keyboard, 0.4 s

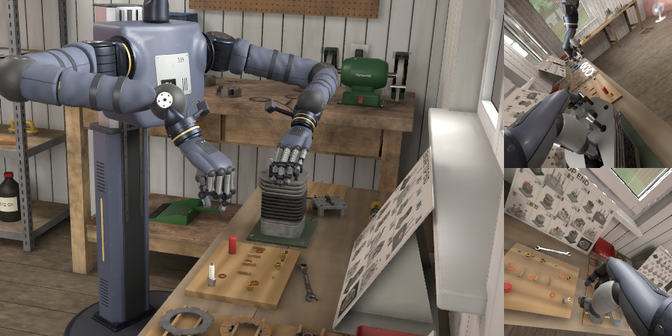R -57 437 1182, 0 100 0, 88 0 -48, 10, tips 15 29 124, 15 64 125, 7 44 74, -10 40 66, -21 39 60. L 94 476 1491, -12 97 -19, 32 22 92, 96, tips 15 8 124, 21 -104 125, 4 -101 125, -12 -101 121, -36 -121 89. Base. Camera 608, 1 29 96, 100 -4 0

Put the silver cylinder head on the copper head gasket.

L> f1 thumb -6 40 -11 index 2 -23 -7 middle 0 -23 -3 ring -1 -18 -5
